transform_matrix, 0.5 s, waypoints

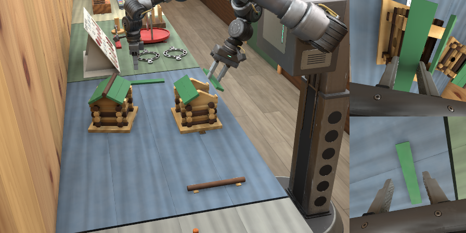R 645 -425 99, 0 0 -100, -11 -99 0, 52. L 375 2 179, 50 0 -87, 87 1 50, 32. Base. Camera 788 1429 838, -15 -86 -49, -98 19 -4
right matrix: 0.994 -0.108 0.003 0.645 -0.108 -0.994 0.000 -0.425 0.003 -0.001 -1.000 0.099; gripper: 0.052
left matrix: -0.010 0.867 0.499 0.375 1.000 0.012 -0.001 0.002 -0.007 0.499 -0.867 0.179; gripper: 0.032
base: 0.000 0.000 0.000

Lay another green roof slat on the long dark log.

right matrix: 0.994 -0.108 0.003 0.608 -0.108 -0.994 0.001 -0.421 0.003 -0.001 -1.000 0.025
left matrix: -0.019 0.862 0.506 0.397 1.000 0.018 0.005 0.002 -0.005 0.506 -0.863 0.149; gripper: 0.000
